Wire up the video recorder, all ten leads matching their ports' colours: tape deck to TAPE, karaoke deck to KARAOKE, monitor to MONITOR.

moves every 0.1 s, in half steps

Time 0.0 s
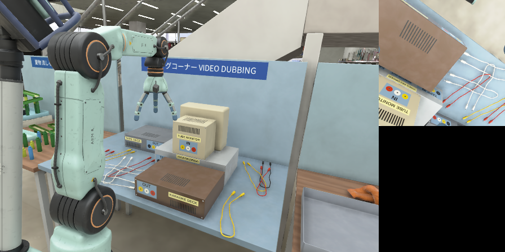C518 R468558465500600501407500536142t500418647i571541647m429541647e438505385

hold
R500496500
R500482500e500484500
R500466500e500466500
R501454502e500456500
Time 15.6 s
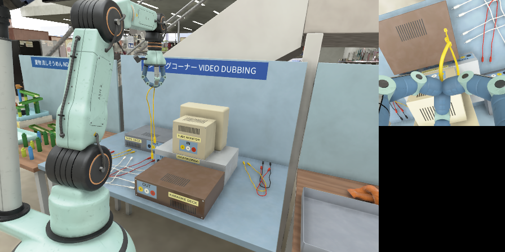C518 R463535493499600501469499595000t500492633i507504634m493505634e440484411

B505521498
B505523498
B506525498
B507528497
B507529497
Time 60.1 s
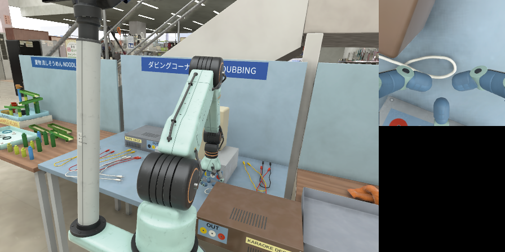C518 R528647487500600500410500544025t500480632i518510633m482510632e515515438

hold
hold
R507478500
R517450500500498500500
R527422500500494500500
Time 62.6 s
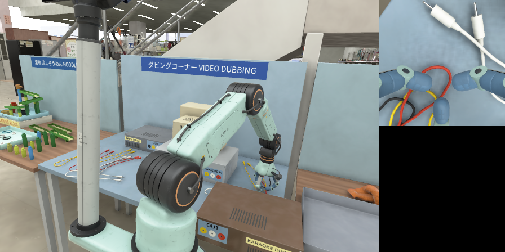C518 R592649484500600500402500520025t500480632i518510633m482510632e546534433

R503516488502518499500
R505520484502522499500
R505520484500522500500
R503524490499514498500
R500526497
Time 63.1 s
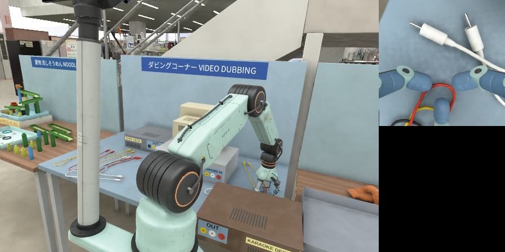C518 R593655481500600500407500536025t500480632i518510633m482510632e548536433

R498522501500500500500
R500516500
R500508500
hold
Rt500504500i496498500m504498500
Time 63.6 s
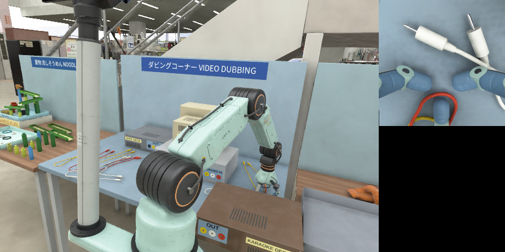C518 R593658481500600500407500537025t500480632i518510632m482510632e549538434

hold
Rt500504501
Rt500503501i496498501m504498501
Rt500503501i496498501m504498501
Rt500504500i496498500m504498500
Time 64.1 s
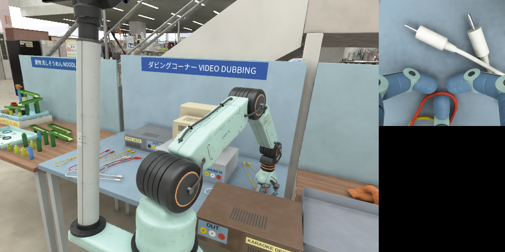C518 R593658481500600500407500537011t500486633i512507633m488507633e548538434

Rt500504500i496497500m504498500
Rt500504500i496497500m504498500
Rt500504500i496497500m504498500
Rt500504500i496498500m504498500
Rt500505500i495497500m504497500
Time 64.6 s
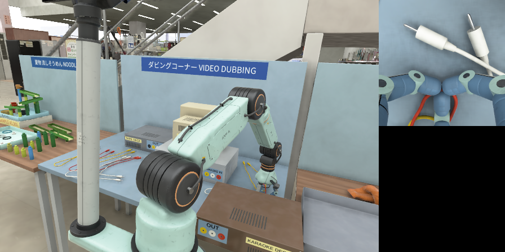C518 R593658481500600500407500537003t500491633i508505633m492505633e548538434

Rt500501499i499499499m505497499
Rt500503498i497498498m503498498
Rt500506496i493496495m507496495
Rt500508495i490495493m509495493
Rt500508495i489494493m510494493
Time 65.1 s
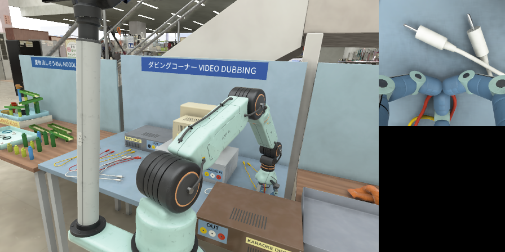C518 R593658481500600500407500537002t500491633i508505633m493504633e548538434

hold
Ri490494493
hold
hold
R500482500
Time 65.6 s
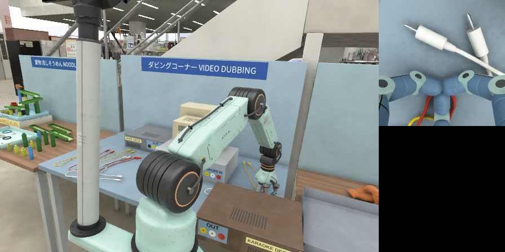C518 R593658481500600500407500537001t500492633i508504633m493504633e548538434

R498458504
R496428508
R493408510
R492398513
R495398516
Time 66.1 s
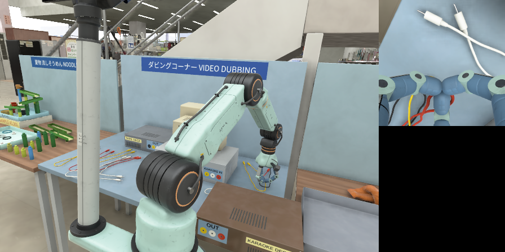C518 R591635484501600500407501536001t500491633i508504633m493504633e543526430

R499400518
R500402520
R501400522
R502400526
R505404534
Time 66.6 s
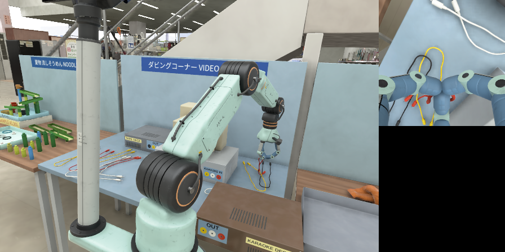C518 R591608489501600500407500537001t500491633i508504633m493504633e538518427

R508406539
R511410546
R514418549
R512438543503500498500
R509456533506500495500
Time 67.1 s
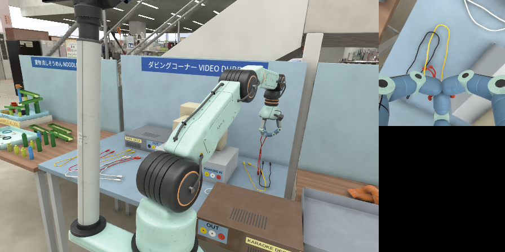C518 R594587501502600502407501536001t500492633i508504633m493504633e540524431

R505476516
hold
hold
hold
hold
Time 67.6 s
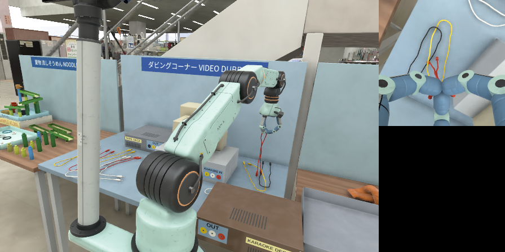C518 R594585502502600503407501537001t500492633i508504633m493504633e540525432

R498484504502506499500
R494466509504514499500
R488446514508522497500
R483432515511528495500
R482424516514530495500
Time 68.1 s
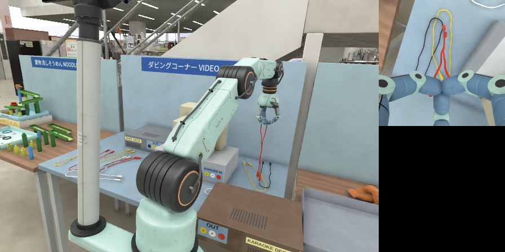C518 R591572505506599509415501553001t500492633i508504633m493504633e537521431

R483426515515530494500
R488442514514524495500
R490458510510516497500
R496478505506508498500
hold
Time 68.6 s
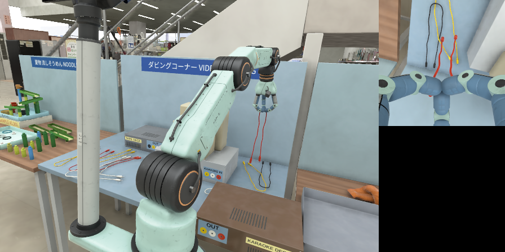C518 R589560508512598517425498566001t500492633i508504633m493504633e533514428

R500500500500500500500
hold
hold
hold
R503508490496514505500
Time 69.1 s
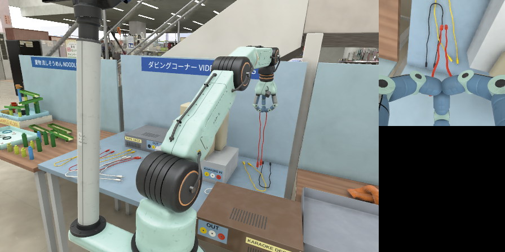C518 R589560508511598516426498567001t500492633i508504633m493504633e533514428

R505518479493528510500
R505528466489544515500
R505534456486556518500
R506538451485562516500
R505540449487564512500
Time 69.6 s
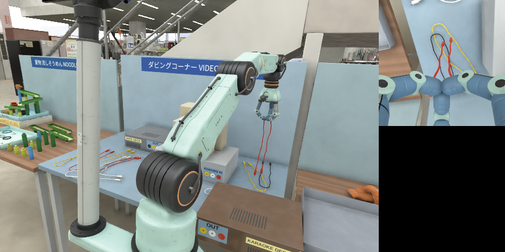C518 R590569497502600502465499594001t500492633i508504633m493504633e537517428

R503542450493566508500
R500548456497564502500
R496554461500554500500
R489564468500542500500
R480570480500528500500
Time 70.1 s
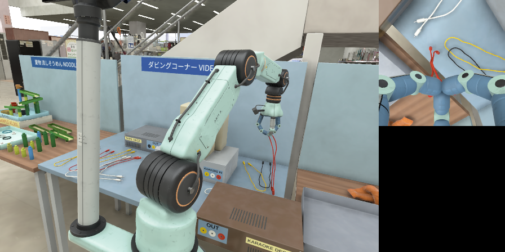C518 R589584486499600500514500599001t500492633i508504633m493504633e534510422

R472574493500518500500
R464572499500512500500
R457570499499510498500
R453566500
R448564501500502500500
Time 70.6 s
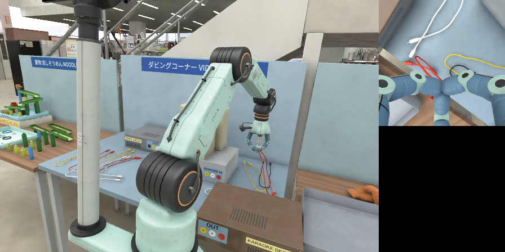C518 R578603486500600499523501597001t500492633i508504633m493504633e531508422

R446562500
R443560500
R442558498
R443558500
R444558501
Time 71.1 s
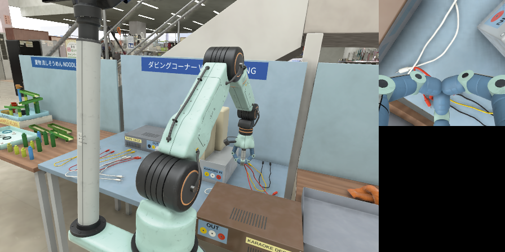C518 R563620486500600499524501597001t500492633i508504633m493504633e526508425

R444560501
R442560502
R441560504
R442558505
R443558507
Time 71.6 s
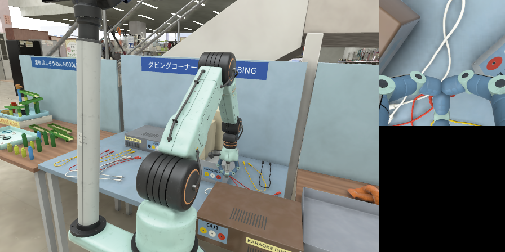C518 R547636487500600499524501597001t500492633i508504633m493504633e522511432

R444558509
R443560507
R444560511
R445558513
R455546513
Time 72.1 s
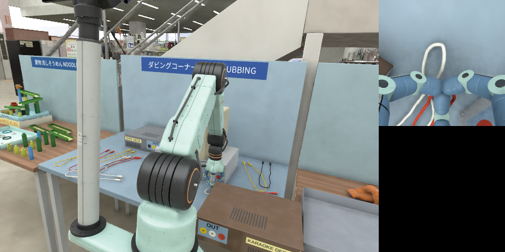C518 R532652490500600499524501597001t500492633i508504633m493504633e518519440

R468532511m509495493
R485516506t500502497i495497495m504497495
Rt500494499i503502498m496502498
Rt500488499i509506499m490506499
Rt500488500i511507500m489507500
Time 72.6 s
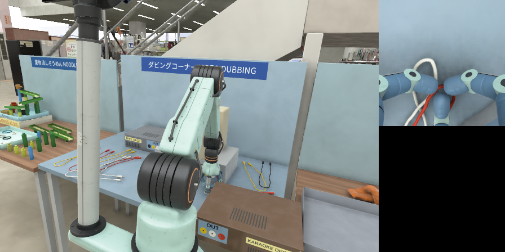C518 R529655491500600500524501597014t500484632i512507632m487507632e516522443

R500500500i508505501m492505501
Rt500498501m497502501
hold
R502500499t500501500
R509500496
R518496494
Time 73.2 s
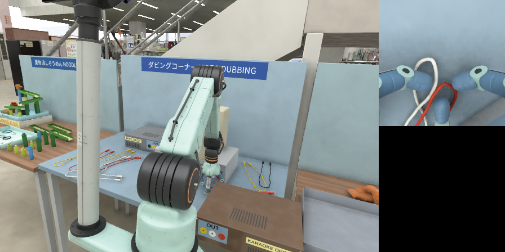C518 R530655490500600500524500597025t500480633i518510632m482510633e516522443

R518488494
R514476495
R509458496
R506448498
R502464499
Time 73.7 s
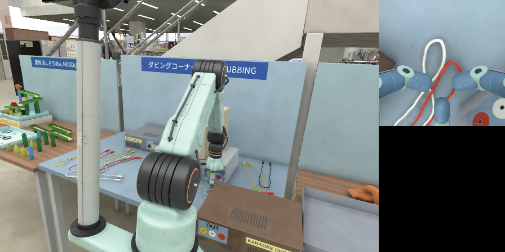C518 R533647489500600500524500597025t500480633i518510632m482510633e517516438

hold
hold
hold
R510476500500506500500
R520446500500512500500
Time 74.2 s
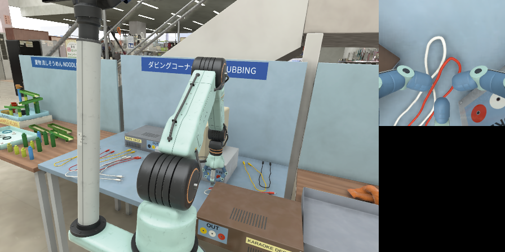C518 R534643489500600500525500597025t500480633i518510632m482510633e517515437

R532418499500522500500
R546404499500530500500
R572414500500536500500
R593436499500538500500
R610460499499542498500
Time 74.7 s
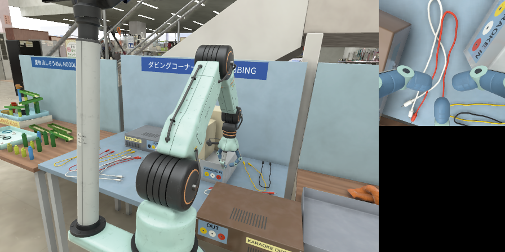C518 R550622489499600500551500586025t500480633i518510632m482510633e520507427

R615482498499542498500
R618494498500544500500
R618498498500546500500
R615508498499544498500
R612522497500542497500
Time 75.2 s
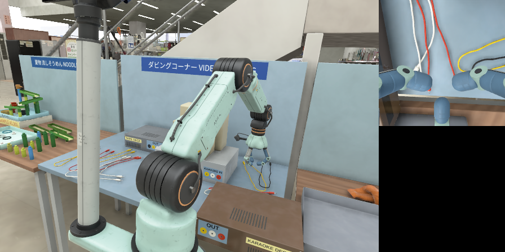C518 R582620489499600500582501557025t500480633i518510632m482510633e536517428

R600548498500540497500
R586574496502540499500
R563596498502536499500
R542606499500532497500
R520594500500522497500
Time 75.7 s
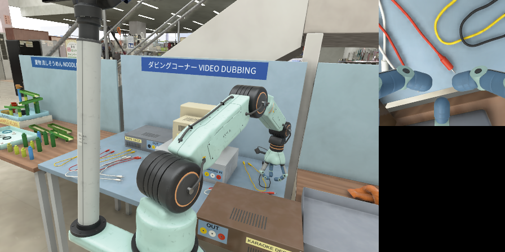C518 R603640488499600500597501525025t500480633i518510633m482510633e550538432

R507568500500512497500
R503536500
hold
R498500501500500500500
hold
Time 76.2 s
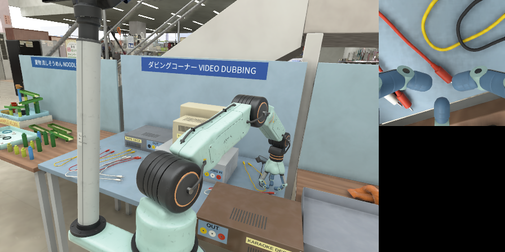C518 R604649488500600500598500520025t500480633i518510633m482510633e551544434

hold
R495518496
R494532495501498502500
R495536496
R499532498
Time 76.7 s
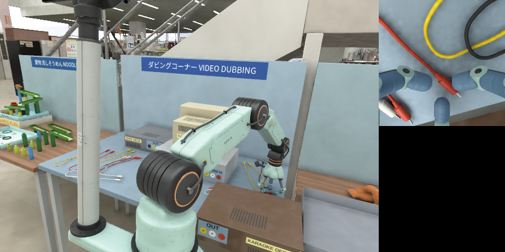C518 R603655488499600500598501521025t500480633i518510633m482510633e552547434

R500526500
R500518500
R500510500
hold
Rt500504500i496498500m504498500
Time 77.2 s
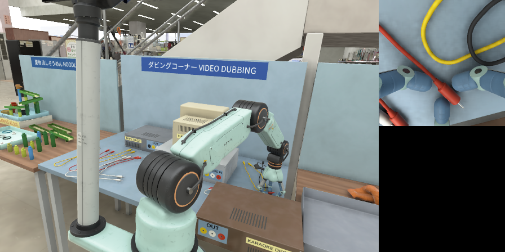C518 R603658488500600500598500521024t500480632i518510632m483510632e553549435

hold
Rt500504501
Rt500503501i497498501m503498501
Rt500503501i497498501m503498501
Rt500503501i501500501m503498501
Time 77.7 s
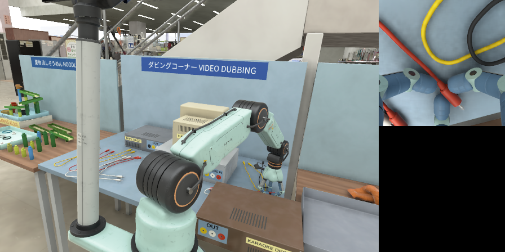C518 R603658488500600500598500521014t500486633i514508632m487507632e553549435

Rt500501499i498499499m502499499
Rt500504497i493496496m507496496
Rt500507495i488493492m510494492
Rt500508495i488493492m511494492
hold
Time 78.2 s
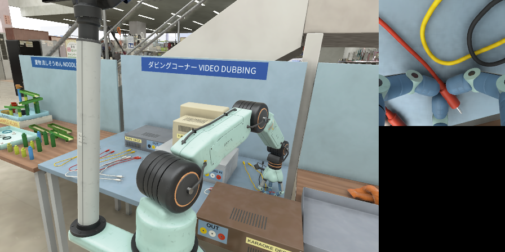C518 R603658488500600500598500521008t500489630i513507631m490504630e553549435

Ri489494494m510497494
Rt500505497
hold
Rm510497494
R499502498i488494493
R499496498
R499486498499502498500
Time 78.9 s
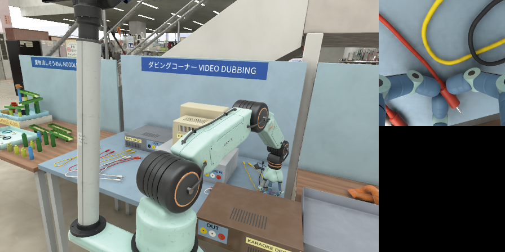C518 R603658488500600500598500520007t500489630i513507631m490503630e553549435

R497464500498500497500t500506497
R493444500498494497500m510497494
R478426501497486492500
R460416500495480486500
R434422498493474483500
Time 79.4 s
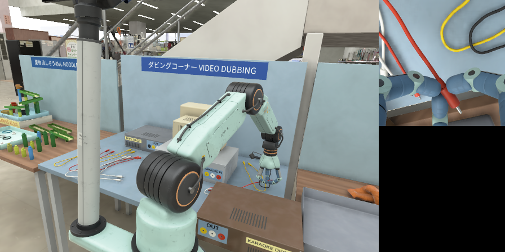C518 R597640487508600498595493531007t500490631i513507632m490503630e546534433

R414436498491468481500m510496494
R400458499492466479500i487493492
R392474497491464477500
R389484497491464477500t500506496m511497493
R392490497491464477500
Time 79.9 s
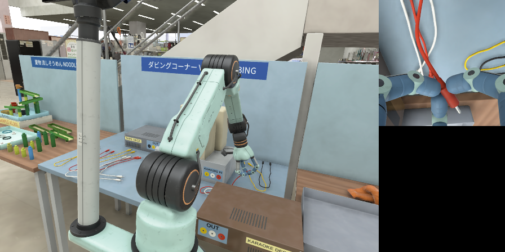C518 R569631486530595497576478561007t500490631i513506632m490503631e525513432

R393492496491462477500
R393492496491462477500
R393498496491464477500
R393508496491466477500
R400530496491468477500
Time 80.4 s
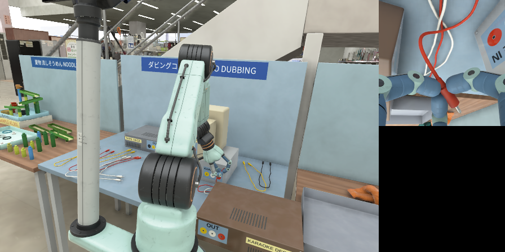C518 R543630485549587503548470583007t500490631i513506632m490503631e505507433

R414552498490468480500
R442568505494472485500
R468574514496478488500
R493562520496486491500
R508544524496492495500
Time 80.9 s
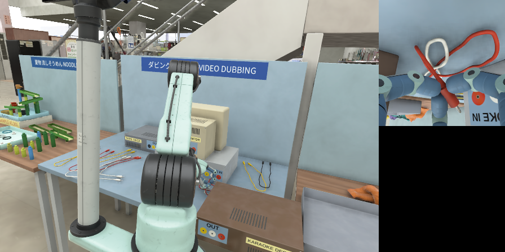C518 R530648489561579510523470593007t500490631i513506632m490503631e496519445

R511530522499496498500
R508520514
R505510506
hold
hold
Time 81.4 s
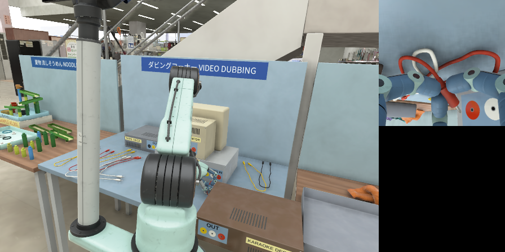C518 R532651491561579511521471593007t500490631i513506632m490503631e496524448

hold
R509500509503496500500
R517502517505492504500
R521504519505492504500
R521504519505492504500
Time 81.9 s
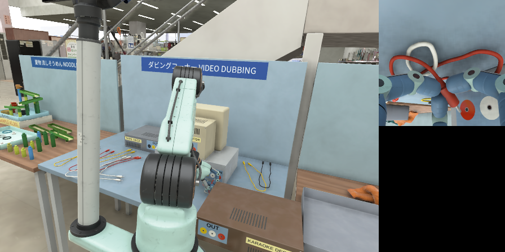C518 R535652495559579516517468593007t500490631i513506632m490503631e499524448

R521504519505492504500
R519504519505492504500
R520504517
R519502516
R514500509
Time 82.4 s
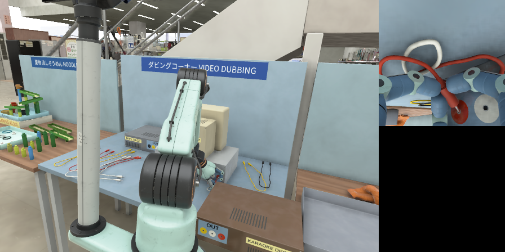C518 R540653499556580521514466593007t500490631i513506632m490502631e503525448

hold
hold
hold
R501496502505492494500
R503494500510482490500
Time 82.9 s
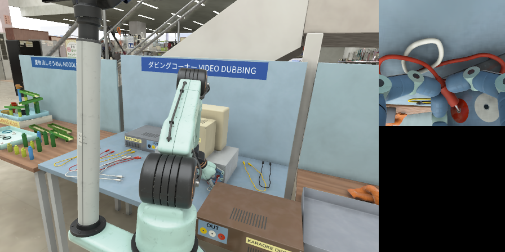C518 R541652499557578525509463593007t500490631i514506632m491502630e503525448

R502490499514472485500
R502484496515468484500
R500480497517464483500
R502478499519462481500
R502480503519462481500
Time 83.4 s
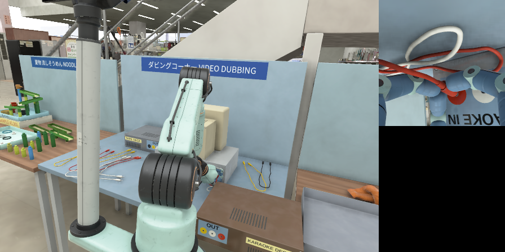C518 R541649499557565550478453586006t500490631i514505633m492500630e506524447

R504482505517466483500
R502486506512478489500
hold
hold
hold
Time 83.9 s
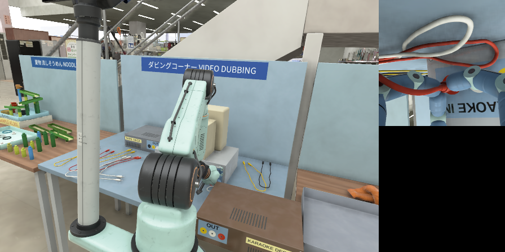C518 R541646499552556564461449577006t500490630i515506633m492500630e509526447

hold
hold
R501500504t500510494i480491485m513497490
R500500507i479491484m514497489
R503500510t500511493i479490484
R506498515m515497489
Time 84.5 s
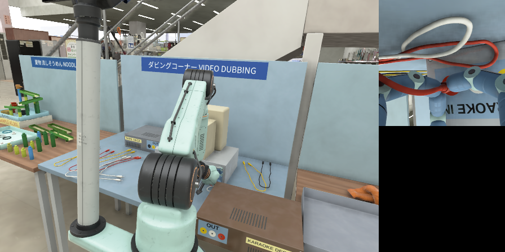C518 R541647499552556564461449577006t500491630i514506633m492499630e509526447

R509498519
R510498520
hold
R505498514
hold
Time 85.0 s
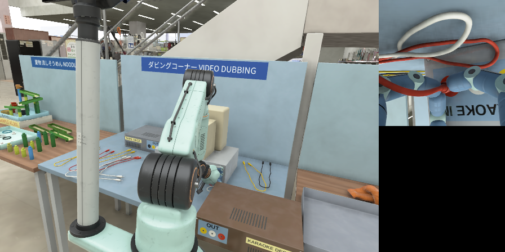C518 R542647501552557564461449577006t500491630i514506633m492499629e509526447

hold
R510498520
R510498525
R510498520
R506498515t500508496i484493490m510497493
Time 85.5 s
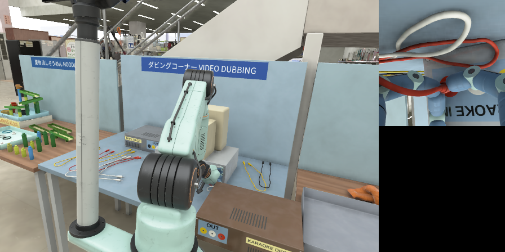C518 R542647501552557564461450577006t500490630i514506633m492498629e509526447

R504498509t500503499i494497497m504500498
R502498506t500499500i500501500m499501500
R501498502t500497500i503502500m497502500
R500498500t500495500i504503500m496503500
R499494496t500491503i505505500m492507502
